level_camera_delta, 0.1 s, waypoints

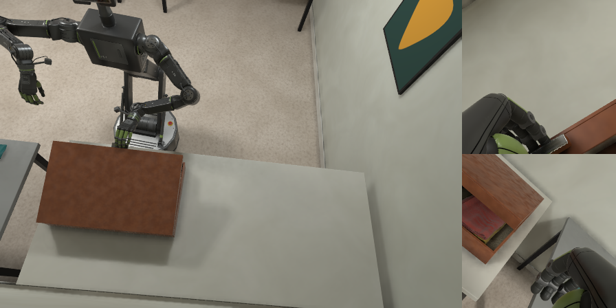R -811 1213 849, 0 100 0, 0 0 -100, 28, tips 15 25 124, 21 68 126, 4 68 125, -12 69 121, -28 70 109. L -429 1293 656, -21 46 -86, 5 89 46, 7, tips 16 -34 125, 22 -56 125, 4 -57 124, -13 -57 121, -28 -57 109. Base. Camera 1516, 9 90 44, 99 -10 0

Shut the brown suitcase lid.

R501500500500500500499t500500500i500501500m500500500r500500500l500500500 L503541511500499499493t500477491i499512496m500503499r500501500l500500500 B500500500
